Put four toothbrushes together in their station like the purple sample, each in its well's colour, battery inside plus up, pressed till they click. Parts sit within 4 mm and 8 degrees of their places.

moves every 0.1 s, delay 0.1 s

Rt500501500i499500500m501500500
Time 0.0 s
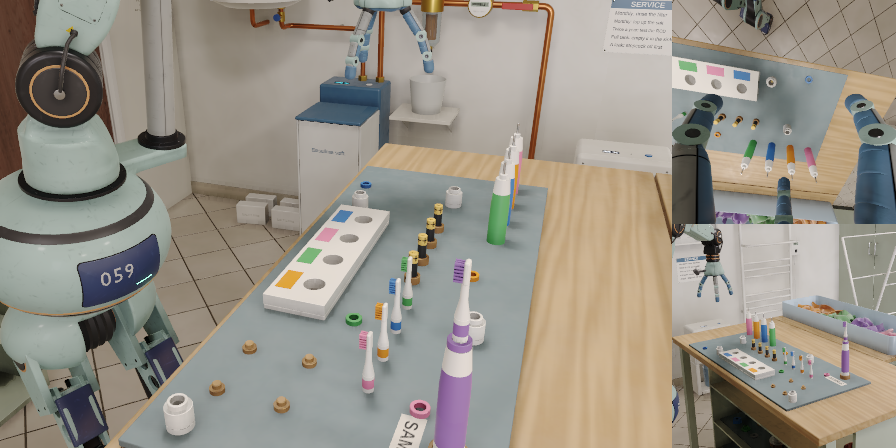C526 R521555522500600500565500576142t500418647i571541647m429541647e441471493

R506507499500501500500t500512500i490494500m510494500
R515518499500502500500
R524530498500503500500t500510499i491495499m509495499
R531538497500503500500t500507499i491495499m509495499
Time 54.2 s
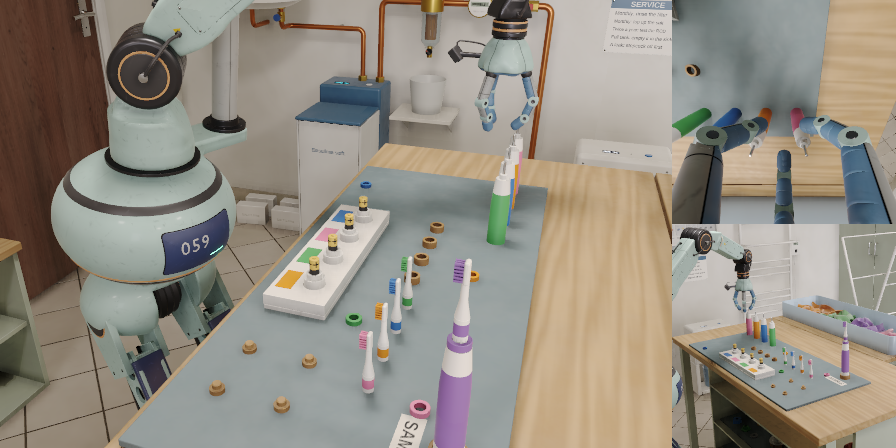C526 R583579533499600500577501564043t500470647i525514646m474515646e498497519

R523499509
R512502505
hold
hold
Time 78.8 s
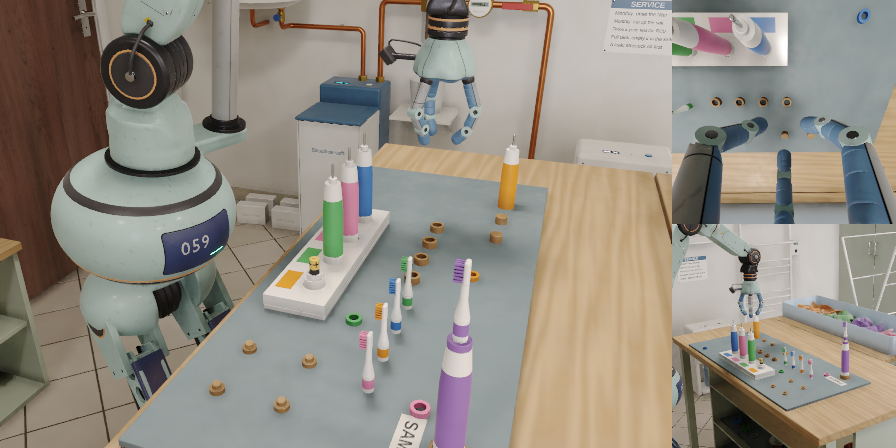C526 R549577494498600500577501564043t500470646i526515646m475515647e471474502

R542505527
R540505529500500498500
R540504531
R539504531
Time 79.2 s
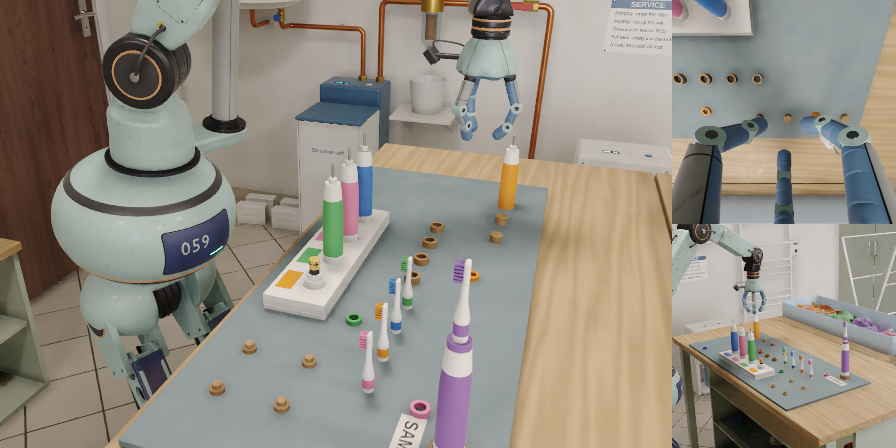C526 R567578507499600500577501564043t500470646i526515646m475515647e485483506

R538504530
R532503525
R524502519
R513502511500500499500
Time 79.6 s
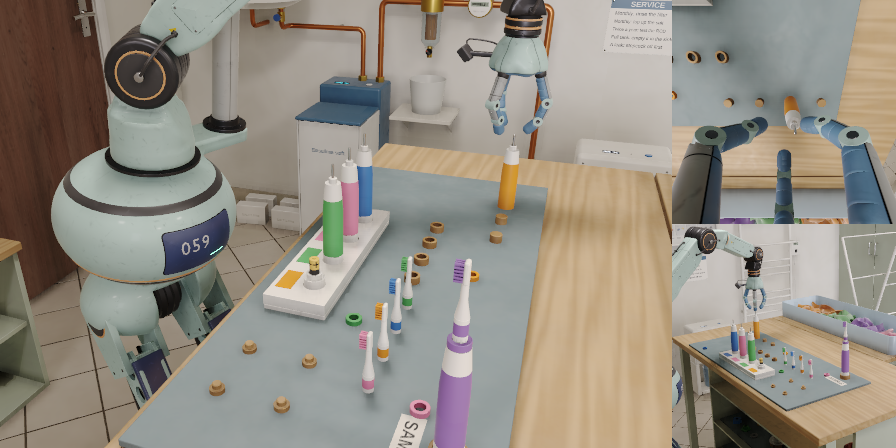C526 R580580517499600500577501564043t500470646i526515646m475515647e496494512

hold
hold
hold
R500511500
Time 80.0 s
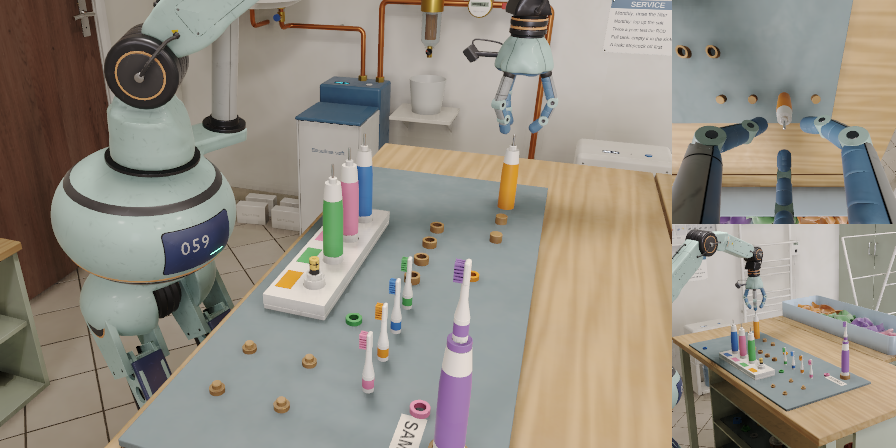C526 R580580517500600500577500564043t500470646i526515646m475515647e497495512

R500524500
R500539500
R500547500
R500542500
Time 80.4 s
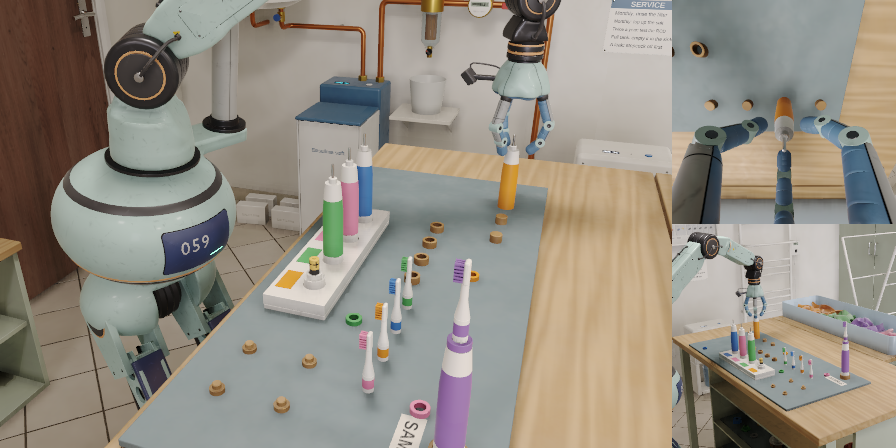C526 R580595517499600500577501564043t500470646i526515646m475515647e500500512

R500530500t500504501i496498501m505497500
R500517500
R500507500t500504500i496498500
R500503500t500506500i494497500m505497500
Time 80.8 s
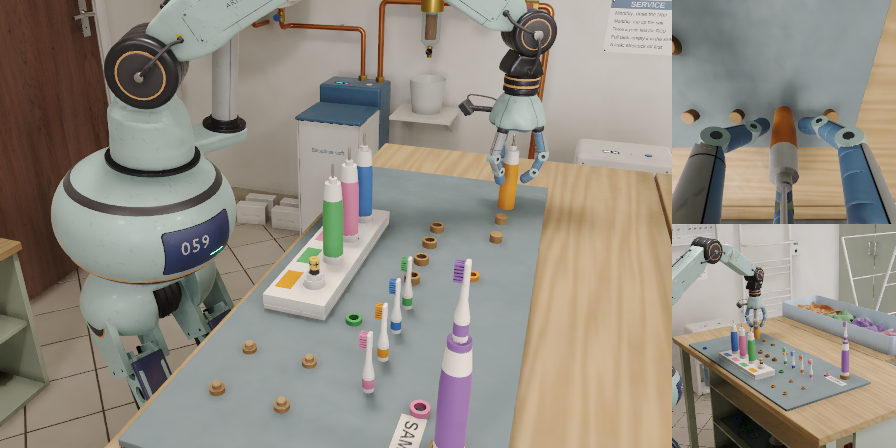C526 R580604517500600500577500564035t500474647i523513647m479513647e503504512

Rt500506500m505497500
R500501500t500505500i495497500m505497500
R500499500t500501500i495497500m501499500
R499492499t500506498i493496497m507496497
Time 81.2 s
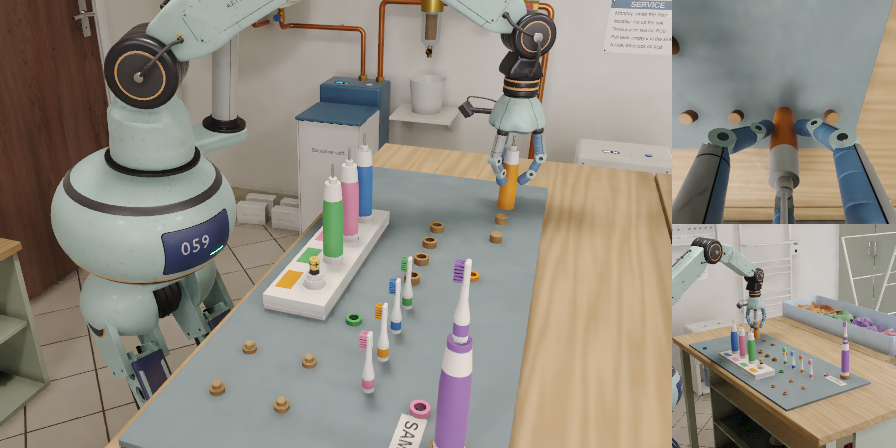C526 R580604517500600500577500564027t500478647i518511648m482511648e503504512

R498485497t500515493i482490490m518489490
R492482485t500519491i479488486m523487486
R486483471t500517491i480488487
R480485461i481488488
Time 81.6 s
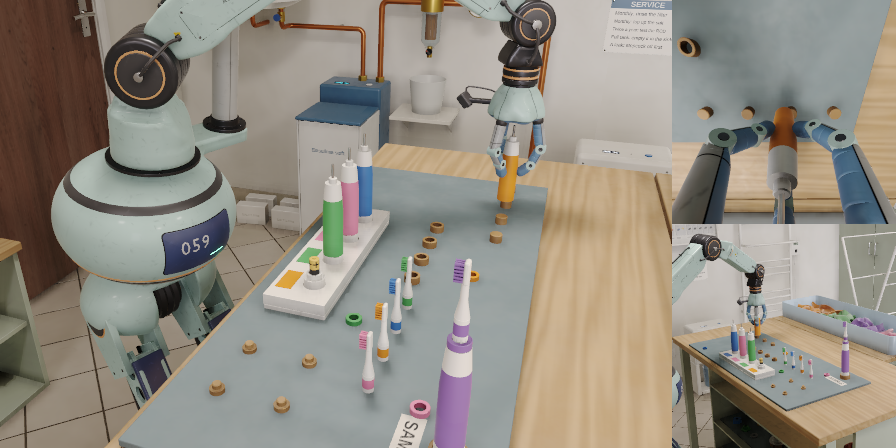C526 R577598511500600500577500564023t500480646i516510646m483510647e498498509

R477488456m521488487
R476490455t500517491i480487487m523487486
R477491454t500516492i481488488m521487487
R476492453t500519491i478487486m523486485
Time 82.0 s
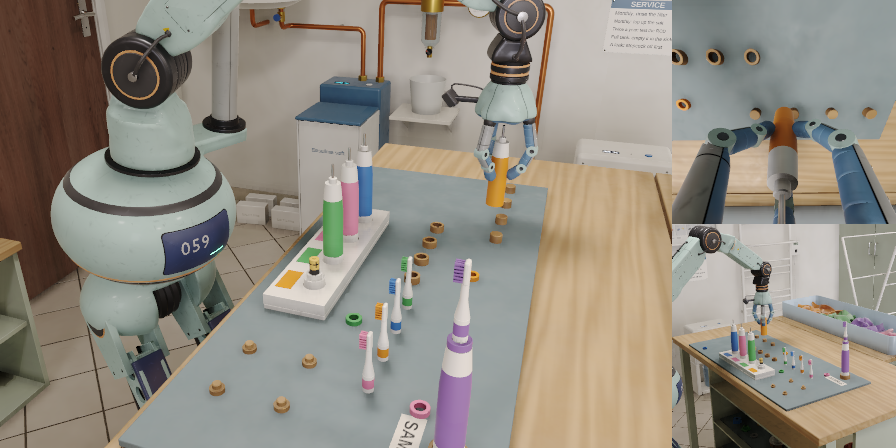C526 R567593491500600500577500564023t500480646i517510646m483510646e490489500

R476492453t500517492i480488488m522487487
R476492454m522487486
R476492453t500520490i477486485m525485484
R476492454t500518491i480488487m522486486
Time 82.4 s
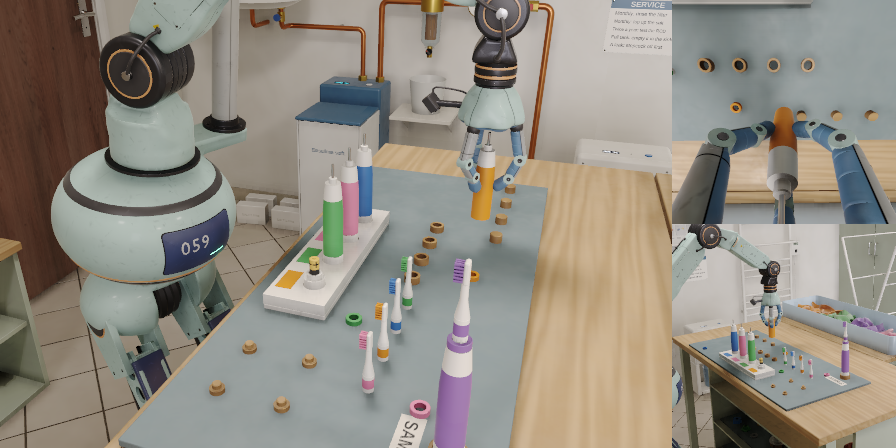C526 R554589468500600500577500564023t500480646i516510646m483510646e483485492

R475492455t500516493i481489489m521487488
R471492457t500519491i478487486m523486485
R468492459t500518492i480488488m522486486
R463492463t500517492i481489489m521487487
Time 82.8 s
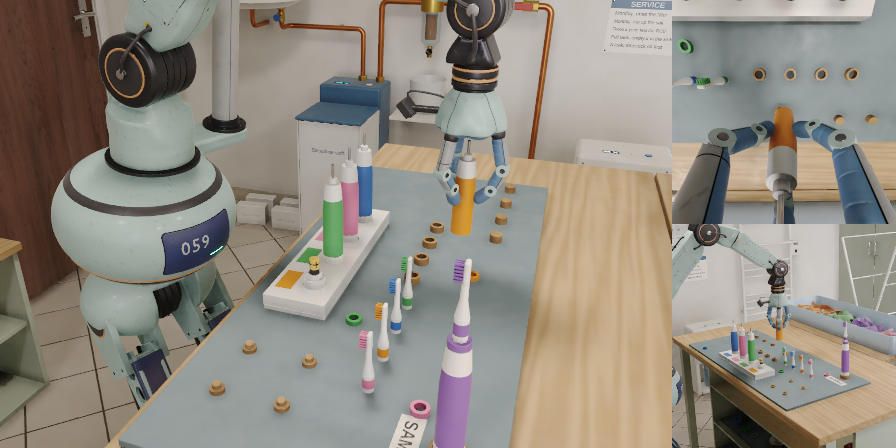C526 R543586451500600500577500564023t500480646i516510646m483510646e475481485

R459492469t500519491i479487487m523486485
R455492476t500518491i480488488m522486486
R452492482t500520490i477486486m525485484
R449493489t500522488i475485483m527483481
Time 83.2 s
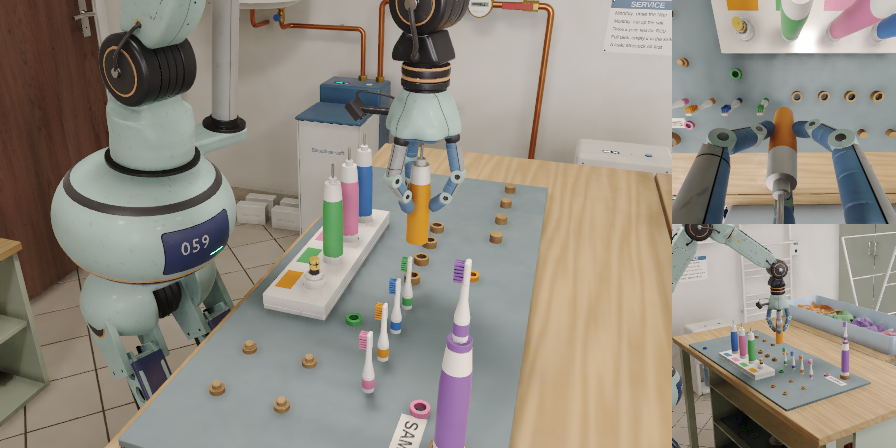C526 R523583440500600500577499564023t500480646i516509646m483510646e463474484

R448494495t500523488i474484482m528483480
R448497497
R451501498
R461508499
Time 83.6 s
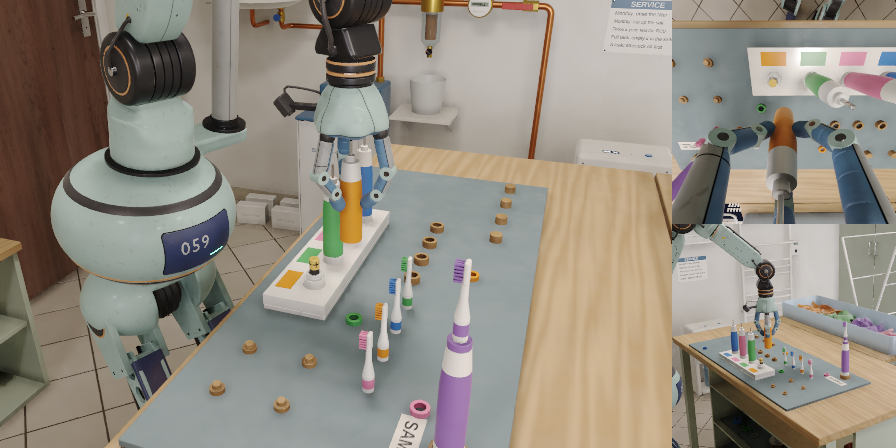C526 R498582438501600500577499564023t500480646i516509646m483510646e451468488

R474513499
R488510500
R497503500t500521490i476486485m525483483
Rt500518491i479488487m522485485
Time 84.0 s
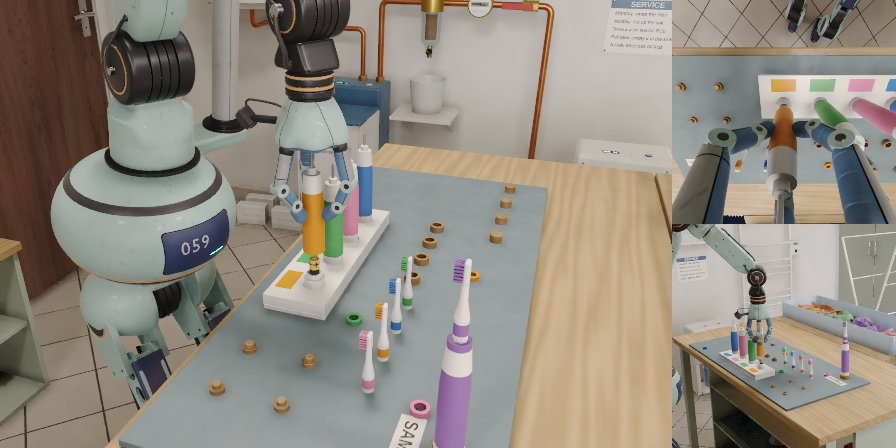C526 R493585438500600500577500564023t500480646i516509646m483510646e449467488

Rt500516492i481489489m520486487
R500501500
R500506500
R500512500
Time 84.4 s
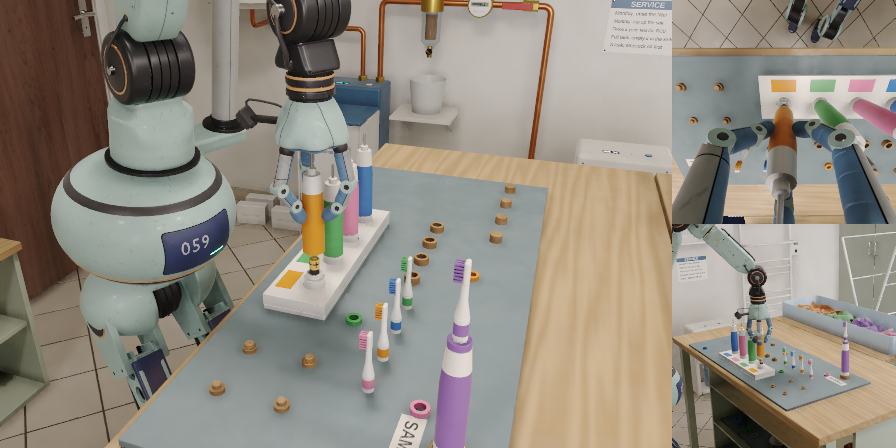C526 R493586438500600500577500564023t500480646i516509646m483510646e449467488

R501515500
R500515500
R500512500
R500508500
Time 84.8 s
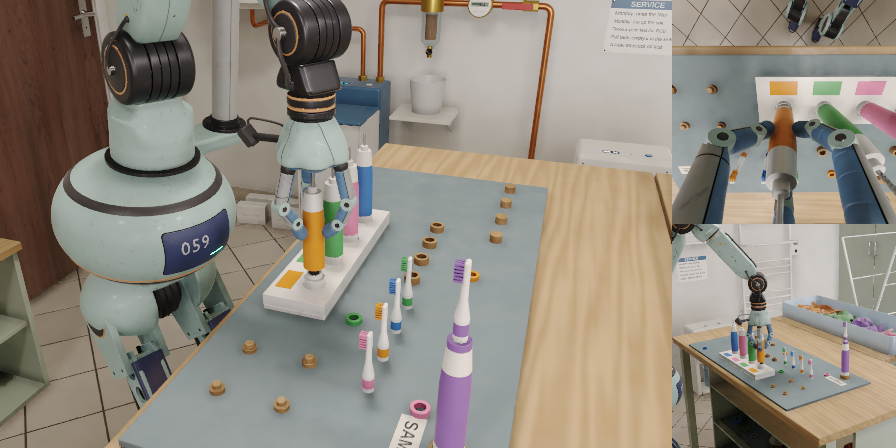C526 R493593438500600500577500564023t500480646i516509646m483510646e452469485

R500506500
R500506500
R501506501499500500500
R501506501498500501500
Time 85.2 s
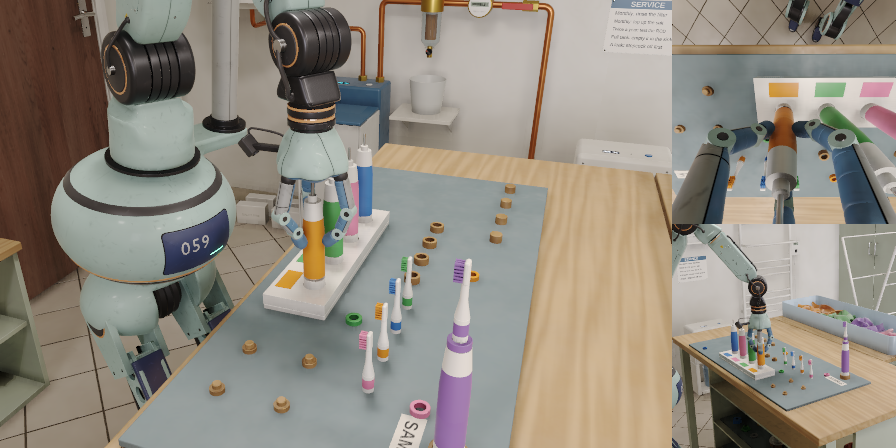C526 R494595438500600500577500564023t500480646i516509646m483510646e453470484

R500505501498500501500
Rt499519490i479488487m522484485
R500499500t499522489i476486485m525483483
R500494500t499524488i474485483m527482481
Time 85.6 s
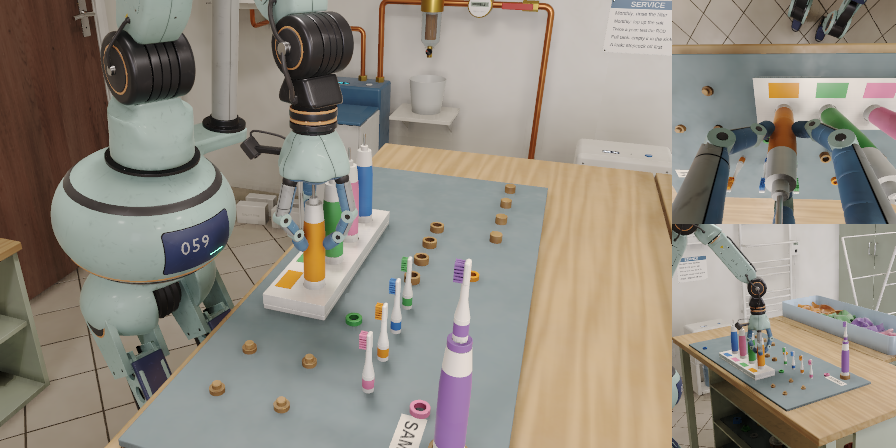C526 R494596438499600498577502564023t500480646i516509646m483510646e454470484

R500494500t499521489i477487485m525483483
Rt499517492i482489490m520486488
Rt499517492
Rt499517492
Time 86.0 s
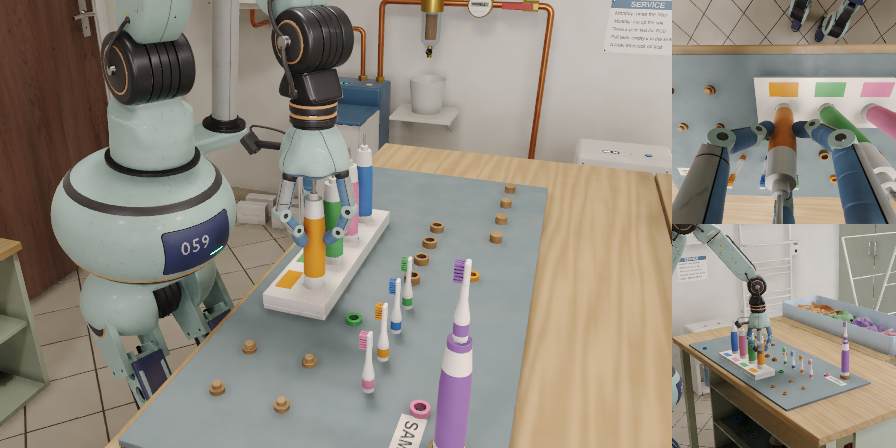C526 R494594438499600498577502564023t500480646i516509646m483510646e453470485

Rt499517492m520485487
R500501500
R500504500
R500504500t500509497i491494496m511492495
Rt500501500i499500500m501500500
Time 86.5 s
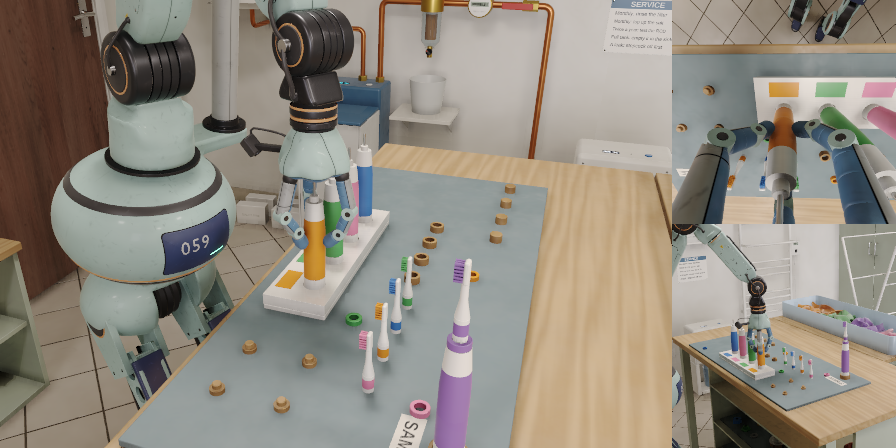C526 R494596438499600498577502564024t500479647i517509646m482510647e454470484

Rt500498500i502501500m498501500
R500499500t500496500i503502500m497502500
R500492500t500492499i508505499m493504499
R500480500t500492500m493504500
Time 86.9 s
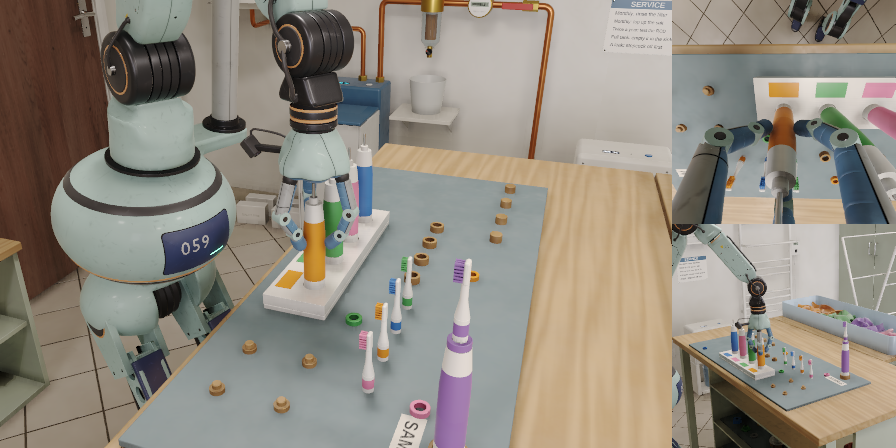C526 R494593438499600498577502564036t500473646i522513646m478513646e453470485

R499468500t500496500i506503500m495503500
R500458500
R502455497i501500501
R504457492
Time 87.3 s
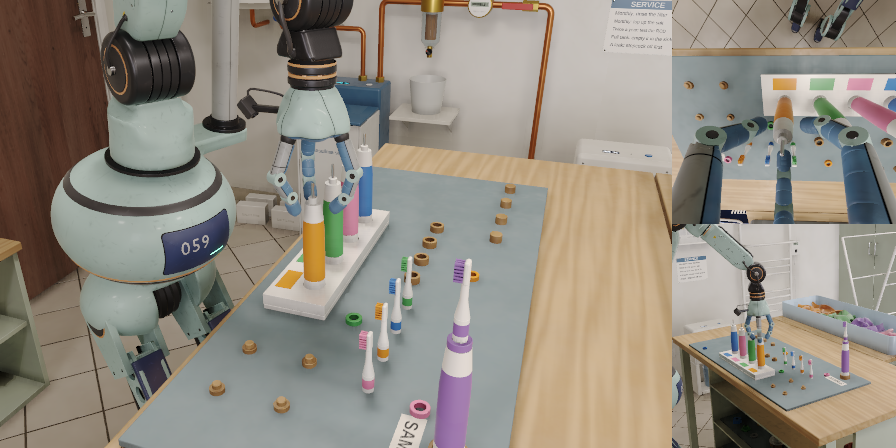C526 R494577438499600498577502564043t500470647i526515646m474515647e446465492

R509466483501500500500
R516479471
R520493463501500500500
R522505459501500500500
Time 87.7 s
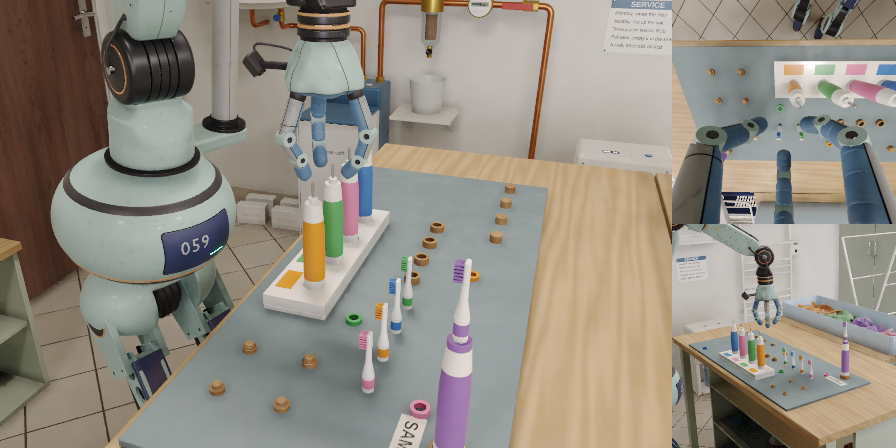C526 R500567427499600499577501564043t500470647i526515647m474515647e449468487

R519514465501500499500
R513520477
R506517488
R502508496
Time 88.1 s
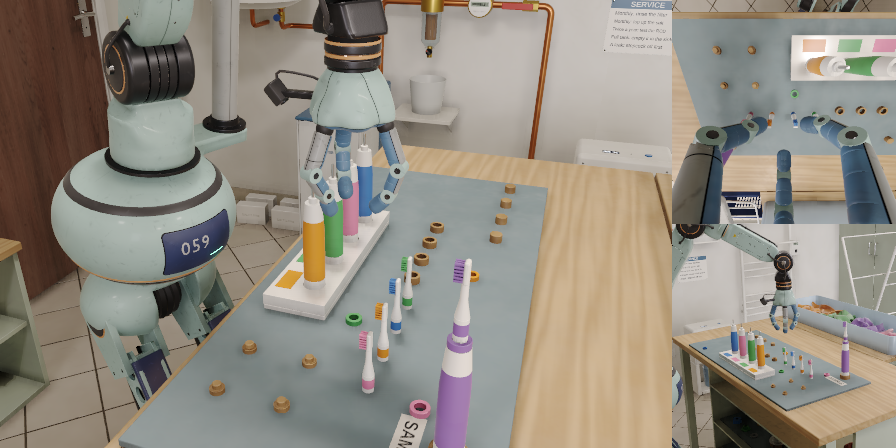C526 R506574415500600500577500564043t500470647i526515647m474515647e456474477

hold
hold
hold
Rt500498501i502502501m498501501
Rt500485504i513508504m487508504
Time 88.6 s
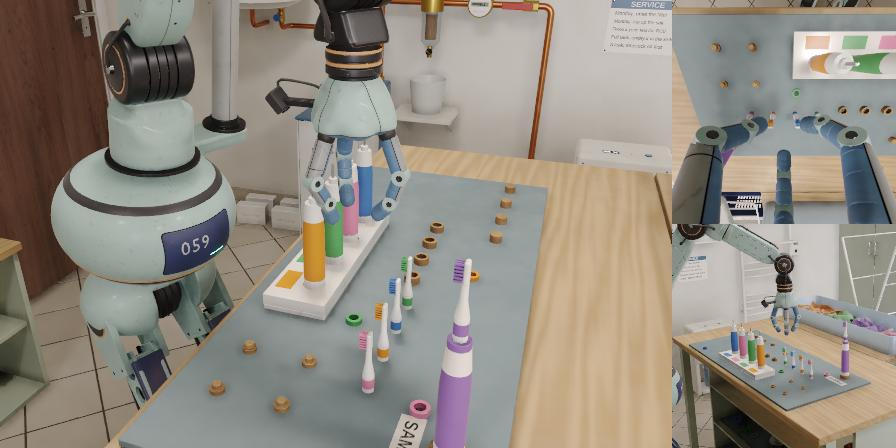C526 R506574415500600500577500564044t500470647i526515647m474515647e456474477

Rt500467504i529517504m471517504
Rt500459500i538522499m465520500
Rt500463496i533519496m467519496
Rt500479496
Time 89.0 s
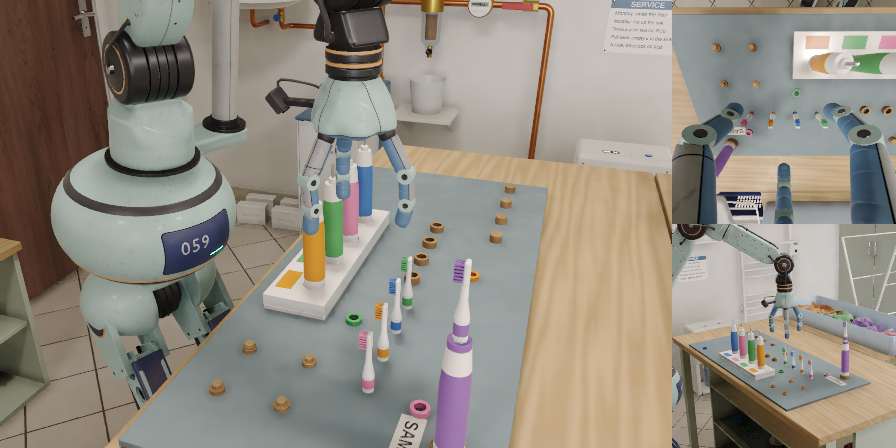C526 R506574415500600500577500564127t500428649i562536650m439535650e456474477

Rt500490497
hold
hold
R506505488t500505500i495497499m505497499
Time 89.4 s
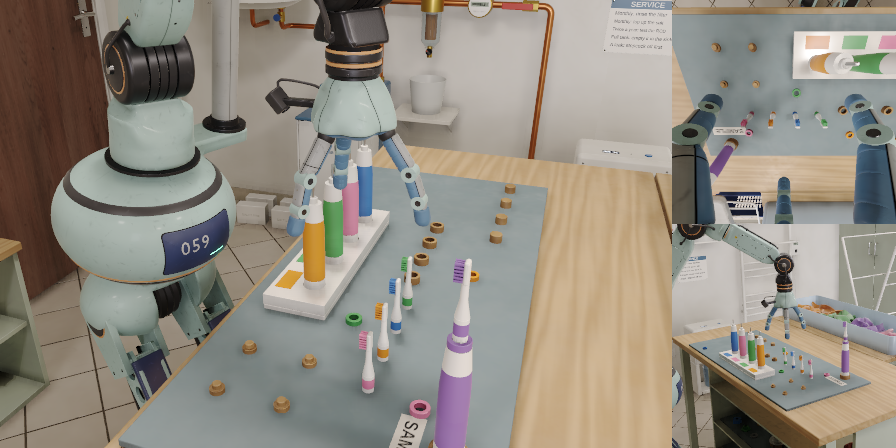C526 R506574415500600500577500564142t500418646i571541647m429541647e456474477

R513510474t500515500i490494499m510494499
R519515464t500513500m509495499
R522518459t500509500i491495500m510495500
R522523459t500505500i490494500m511494500
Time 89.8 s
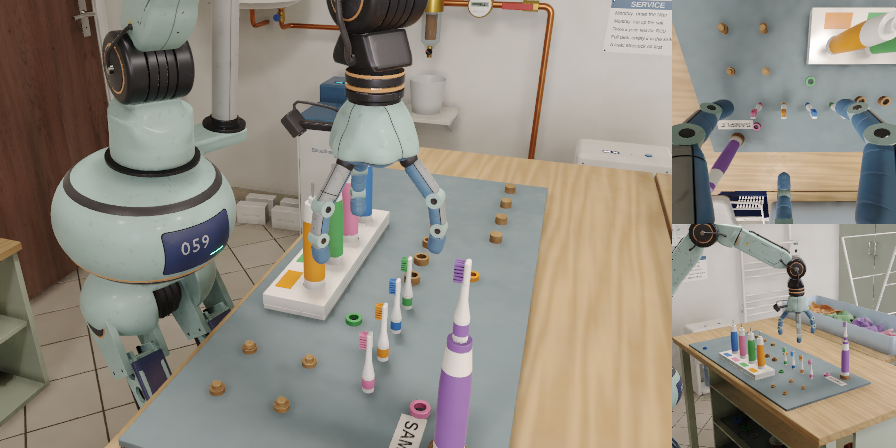C526 R513580401500600501577500564121t500432647i560535647m440535646e464485465

R520528461t500504500i489494500m511494500
R518535465t500505500i490494500m510494500
R516540471t500506500i490494500m510494500
R512545478t500508500i490494500m511494500
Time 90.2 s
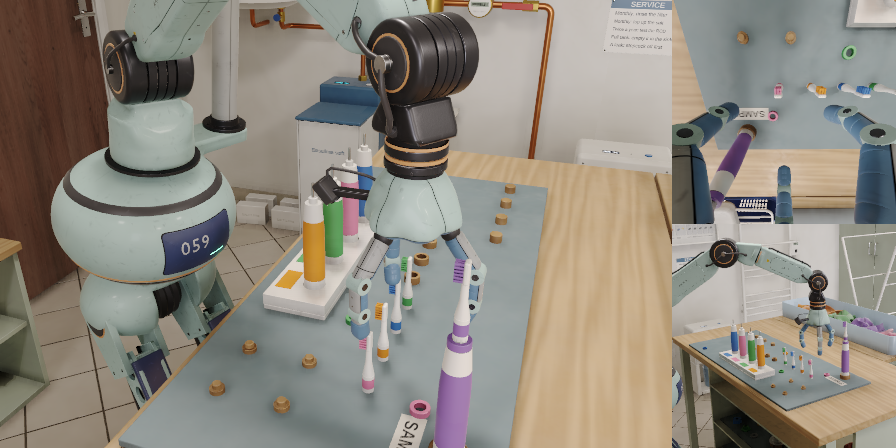C526 R521597385499600501577500564094t500439647i546526647m455526647e472504452

R508548484t500508500i490494499m510494498
R505542491t500509499i490494494m510494493
R503534496t500509500i490494491m510494490
R501518499t500509500i489494488m511494489
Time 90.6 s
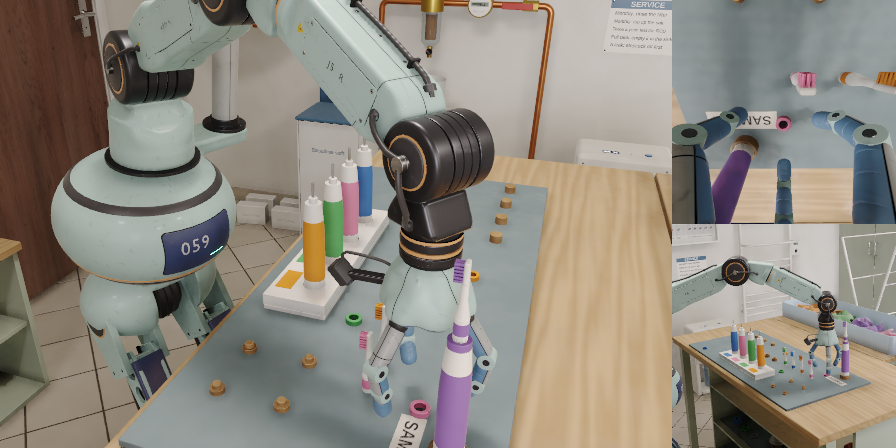C526 R523614381500600501577500564066t500451647i532519640m468518639e476517446

R500505500t500512494i490494491m510494492
Rt500512491i491495495m508495496
R500500500t500512488i497499498m502499498
Rt500512491i497498499m502499499
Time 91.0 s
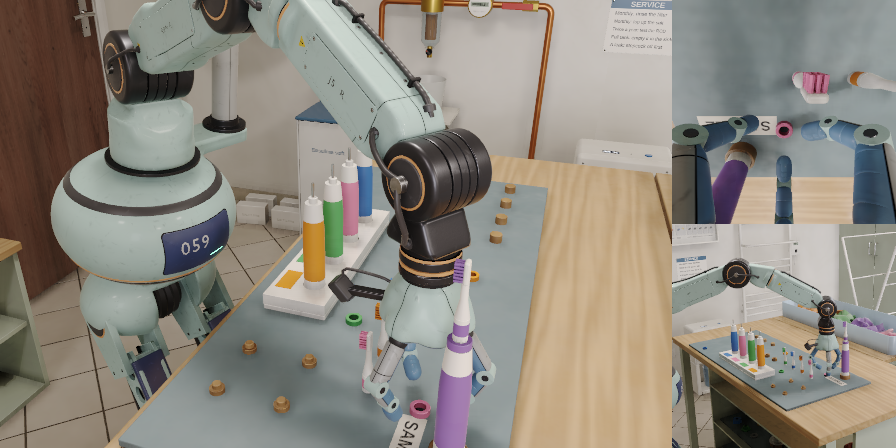C526 R523614381500600500577500564043t500466636i524514633m476514633e476518446

Rt500509495m501499500
Rt500505499i499499500m501500500
R500505500t500497503i494497498m506497498
R500511500t500493503i499500500m501500500
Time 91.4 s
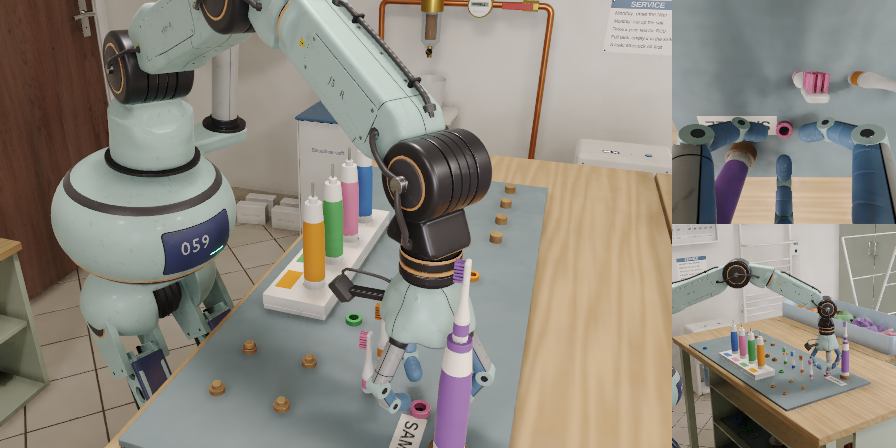C526 R523616381500600500577500564035t500470635i520512632m480512632e476518446

R500514500t500500498
R500512500t500509495i498499499m502499499
R500508500t500515493i492495495m508495495
R500504500t500505500i497498501m503498501
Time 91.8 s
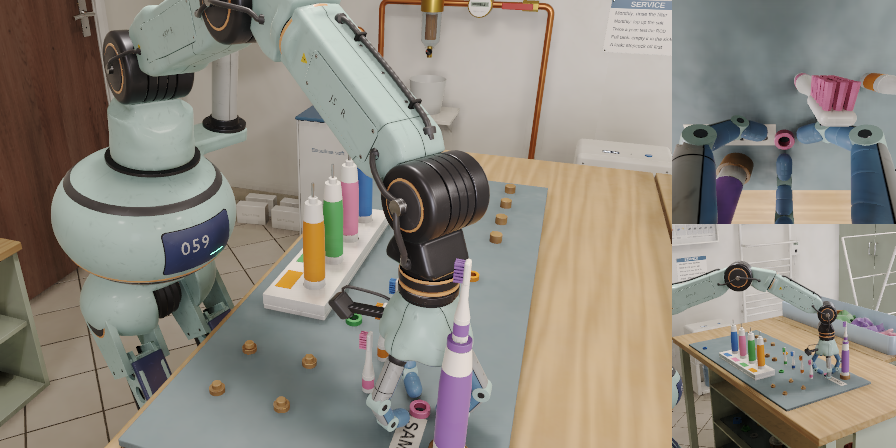C526 R523620381500600500577500564027t500477631i518511631m482511631e477521445

R500502500t500502502i498499502m502498502
R500501500t500500503i499499503m501499503
Rt500503501i497498501m503498501
R500499500t500504500i496498500m504498500
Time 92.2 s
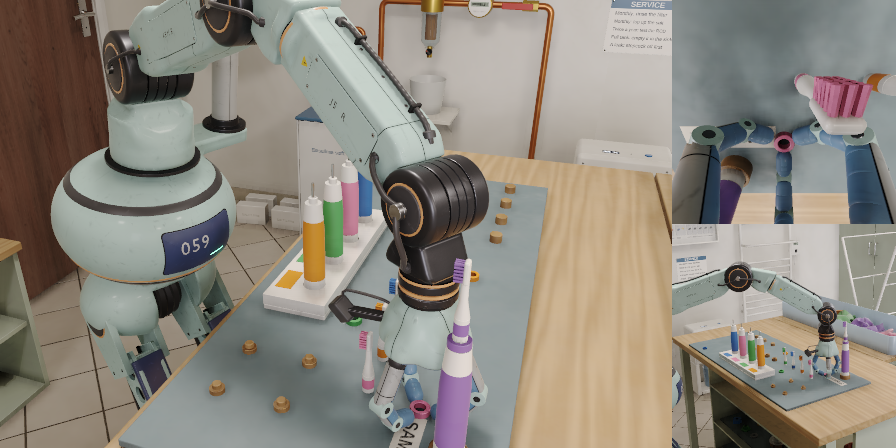C526 R523620381500600500577500564021t500480633i515509633m485509633e477521445

R500491501t500505500i496498500m504497500
R500481502t500502499i497498498m503498498
R499468508t500507495i490494492m510494492
R497460517t500512491i484490486m517490486
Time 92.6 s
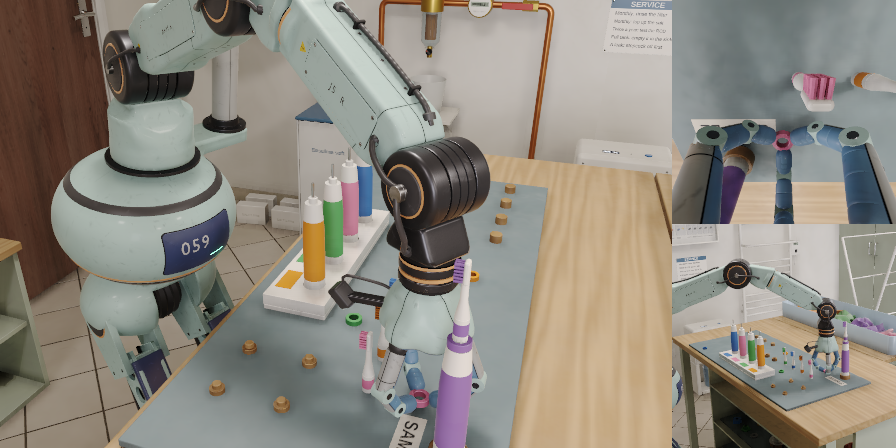C526 R523610383500600500577500564016t500482632i513508632m487508632e476515447

R495459527t500514490i482489485m518490485
R492465535
R491470541501500501500t500513491
R491474545
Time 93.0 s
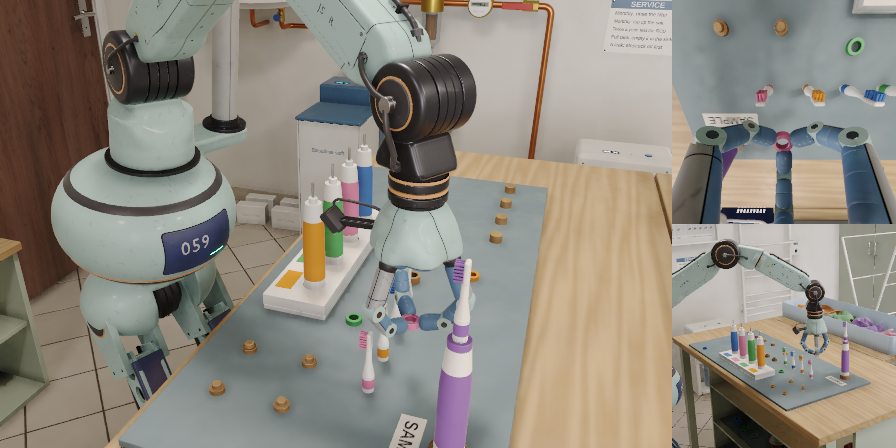C526 R520597397500600499577500564016t500483632i513508632m487508632e471496458

R491478547
R491481548
R490483548
R490483549
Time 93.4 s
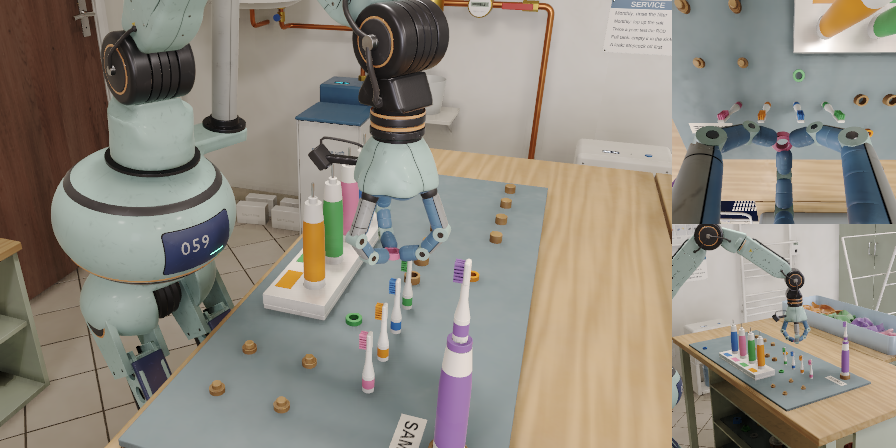C526 R516588418500600499577500564015t500483631i513508632m487508632e465481473

R491483548
R491482548
R490482549
R490483549
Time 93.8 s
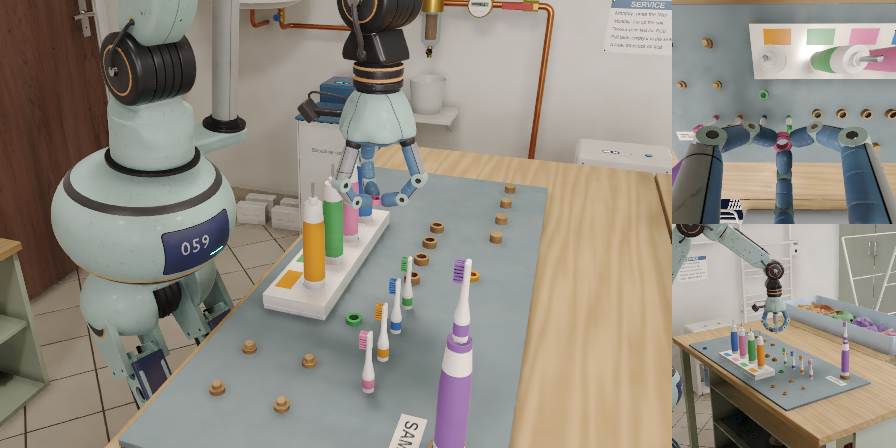C526 R512579442500600499577501564015t500483631i513508632m487508632e456470487

R491484548
R491485548
R491487548
R491490548
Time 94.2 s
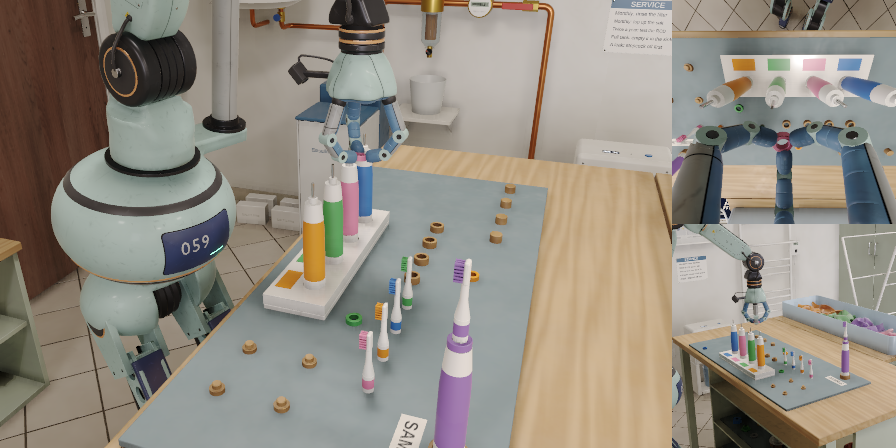C526 R508573461500600499577501564015t500483631i513508632m487508632e445464499

R492498538t500511494i482489485
R495506527
R498507514
hold
